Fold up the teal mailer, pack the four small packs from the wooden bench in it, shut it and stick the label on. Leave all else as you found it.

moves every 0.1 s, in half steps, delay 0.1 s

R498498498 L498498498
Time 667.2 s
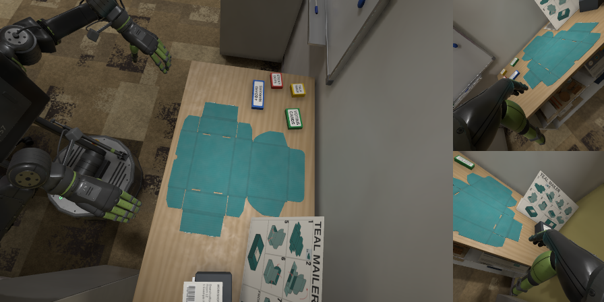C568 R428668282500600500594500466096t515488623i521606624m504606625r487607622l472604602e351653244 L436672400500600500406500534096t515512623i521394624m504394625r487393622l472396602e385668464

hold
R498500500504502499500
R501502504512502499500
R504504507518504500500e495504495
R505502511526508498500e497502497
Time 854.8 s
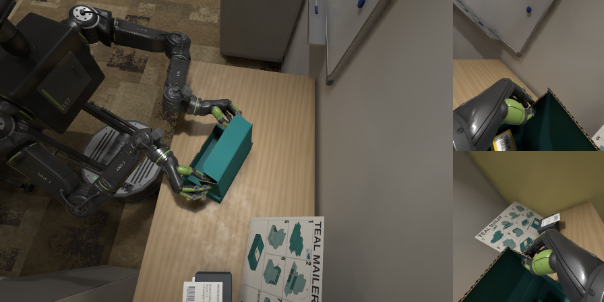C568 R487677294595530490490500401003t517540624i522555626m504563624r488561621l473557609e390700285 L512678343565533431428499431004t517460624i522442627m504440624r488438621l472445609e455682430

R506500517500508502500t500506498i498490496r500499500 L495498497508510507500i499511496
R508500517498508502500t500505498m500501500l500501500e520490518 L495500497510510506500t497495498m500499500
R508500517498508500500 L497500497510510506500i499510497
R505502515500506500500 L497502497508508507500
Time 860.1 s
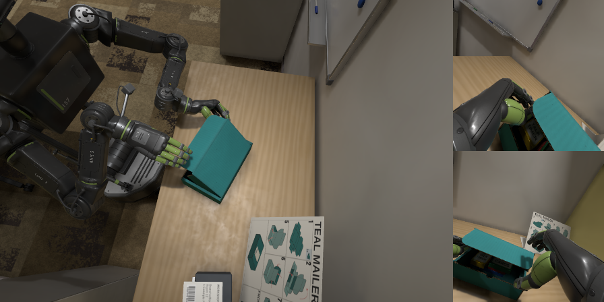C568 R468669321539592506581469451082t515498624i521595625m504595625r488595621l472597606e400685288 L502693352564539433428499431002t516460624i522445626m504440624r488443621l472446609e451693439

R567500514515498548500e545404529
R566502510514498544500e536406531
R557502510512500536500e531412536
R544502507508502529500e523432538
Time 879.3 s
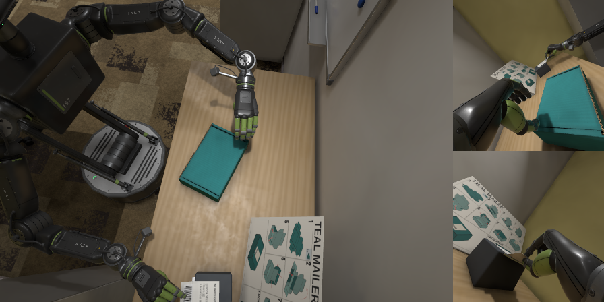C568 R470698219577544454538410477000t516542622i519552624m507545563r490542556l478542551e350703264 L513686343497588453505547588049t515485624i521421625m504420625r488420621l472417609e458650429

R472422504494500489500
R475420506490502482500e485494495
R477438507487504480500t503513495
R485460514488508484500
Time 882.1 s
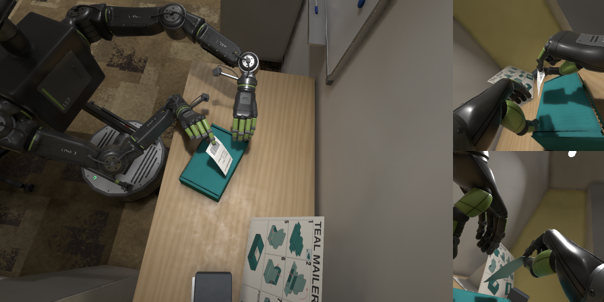C568 R490677327553524418513403480000t515542622i520551624m507545563r490543556l478542551e404702321 L512686342496587452508549587050t515486624i521421625m504420625r488420621l472418609e458652427

hold
hold
R495500497 L496496501
L494496499
hold
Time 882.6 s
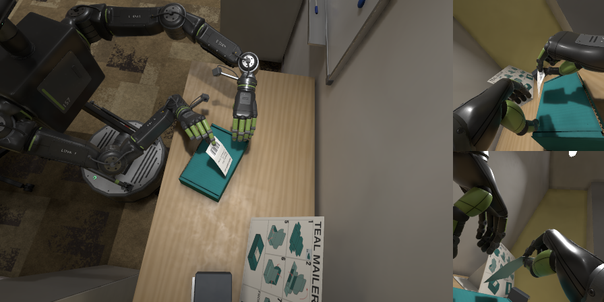C568 R490677327553524418513403480000t515542622i520551624m507545563r490543556l478542551e403703321 L512686342496587451508549587050t515486624i521421625m504420625r488420621l472418609e458651427

hold
R498500498
R503516497502500502500e502494500
R507532494505500503500e505492497
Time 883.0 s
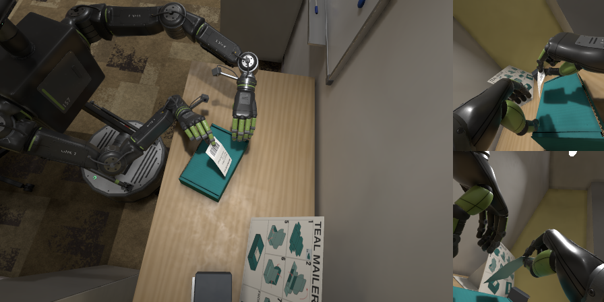C568 R490677327553524418513403480000t515542622i520551624m507545563r490543556l478542551e403703321 L512686342496587452508549587050t515486624i521421625m504420625r488420621l472418609e458651428

R501536496507500503500e505492495
R492536502507500503500e501496496 L495498497
R483530506507500505500e501498494 L490496484
R477528509507500505500e500500492 L482500467
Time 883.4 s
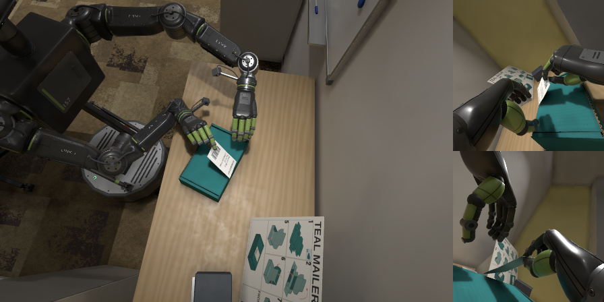C568 R491686327552529420516404476000t515542622i520551624m507545563r490543556l478542551e404702319 L512686342496587452508549587050t515486624i521421625m504420625r488420621l472418609e458651427

R477526509507500505500e501498494 L477500452
R479524509507500505500e501496496 L473500444
R481522508507500505500e502496498 L473502441
R483520506507500505500e500500498 L473504441
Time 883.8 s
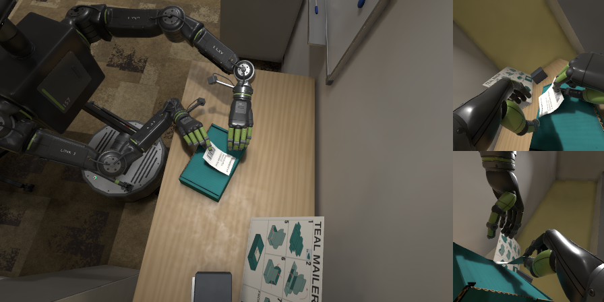C568 R486693329551535421519406471000t515542622i520551624m507545563r490543556l478542551e404701317 L507687331495587452508549587050t515486624i521421625m504420625r488420621l472418609e457651421

R485518505507500505500 L473504444
R487514505507500505500e500500500 L477506450
R492506502e504494499 L479512460
L481518469
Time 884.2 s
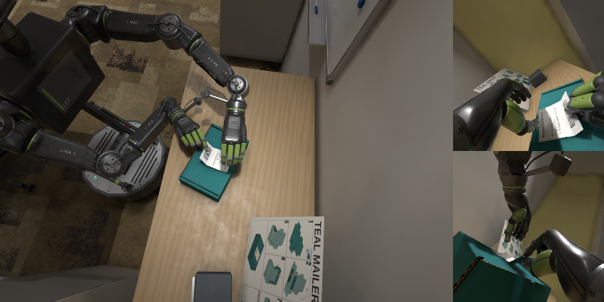C568 R484697330550540423522409466000t515542622i520551624m507545563r490543556l478542551e404701317 L503688319496587452508549587050t515486624i521421625m504420625r488420621l472418609e456652414

L485526477
L488530484
L494528493
L498520498
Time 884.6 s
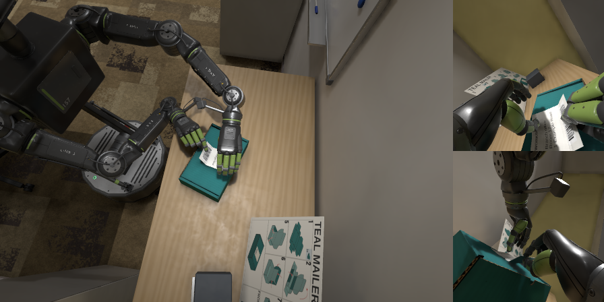C568 R484697330550541423522409466000t515542622i520551624m507545563r490543556l478542551e404701317 L500694315495587452508549587050t515486624i521421625m504420625r488420621l472418609e456655412

L496516501
L496514501
L498512498
Lt499504500
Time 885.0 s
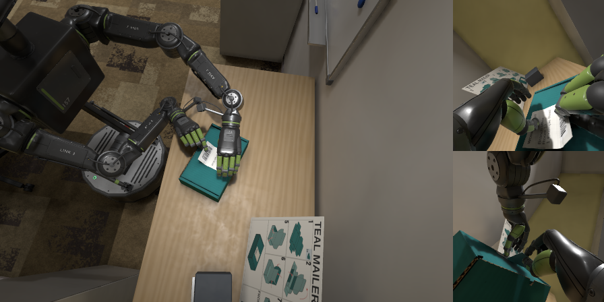C568 R483697330550540423522409466000t516542622i520551624m507545563r490543556l478542551e404701317 L500697315496587451508549587047t515483624i521421625m504420625r488420621l472418609e456657411

hold
L495510497t499506501
hold
Lt499507501
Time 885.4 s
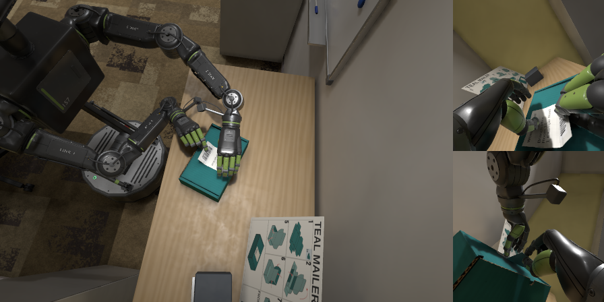C568 R484697330550541423522409466000t516542622i520551624m507545563r490543556l478542551e404701317 L500697315496587452508548587047t516482624i521421625m504420625r488420621l472418609e456657411

Lt499508501
L495518497t498509501
Rt507511496i499488494 L495524497
R498498498t503504499i500496499 L495526497t498510500
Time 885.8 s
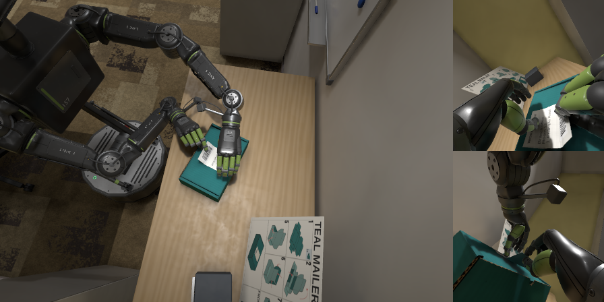C568 R484697330550540423522409466000t516542622i520551624m507545563r490543556l478542551e404701317 L500697315496587452508549587047t516482624i521421625m504420625r488420621l472418609e456657411

R500496498t500499500i501501500 Lt498512500
R499494496502502502500t501498499i503502500
R499492496t501500500i501500500 Lt498514501
R500490498502500502500t500499500i500502500 Lt498515501
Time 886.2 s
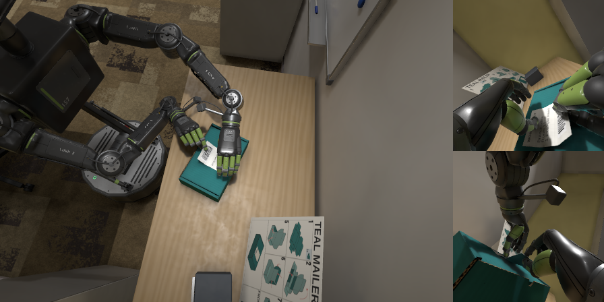C568 R483696330549541423522409466000t515540622i519552624m507545563r490543556l478542551e404701317 L500697315496588452508548587046t515481623i521421625m504420625r488420621l472418609e456657411

R500490498502500502500t500493501i500507501m500500501r500499501l500500501 Lt498516501
R500492498502500502500t500489501i498510501m500499505r500498503 Lt498517501
R498492500502500502500t500488501i497508501m500499506r500499503l501498505 Lt498517501
R494492501t500488501i497507500m500500506r500499506l500499503 Lt498518501
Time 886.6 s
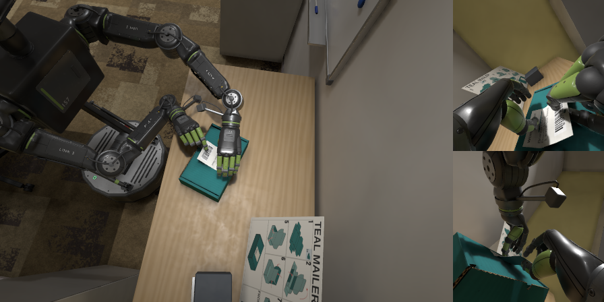C568 R483695330549543424524410464003t515534623i519559625m507544564r490542557l478542552e404700317 L500697315496588452508548587046t515482624i521421625m504420625r488420621l472418609e456657411

R489494505502500500500t501491501i498505500m500500506r500499505l501497504 Lt498518500
R482494510t500494500i498504500m500500505r500500504l501498503 Lt498519500
R475492516t499498500m500500502r500500502l501499503
R469492519502498502500t497500499m500500502r500500502 Lt496519500
